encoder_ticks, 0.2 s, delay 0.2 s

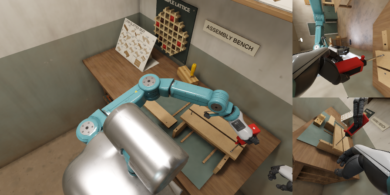R joints 78 76 -60 91 113 -75 -47, 472 -395 202, 0 0 -100, 51 86 1, 17, tips 15 31 124, 24 63 125, 6 63 125. L joints 107 -1 -87 72 100 -39 -66, 525 -212 310, 66 -38 -65, 52 85 3, 36, tips 16 -21 124, 24 -72 126, 6 -71 125. Torso joints 314. Base. Camera -25 -134 959, 47 44 -77, 69 -73 0
2931,2916,1367,3084,3329,1192,1512,17,15,31,124,24,63,125,6,63,125,3269,2031,1061,2871,3188,1610,1302,36,16,-21,124,24,-72,126,6,-71,125,314,0,0,2048

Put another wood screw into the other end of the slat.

2931,2915,1367,3082,3328,1191,1511,17,15,31,124,24,63,125,6,63,125,3263,2031,1057,2873,3183,1614,1303,20,20,-57,111,21,-52,120,6,-53,118,313,0,0,2048
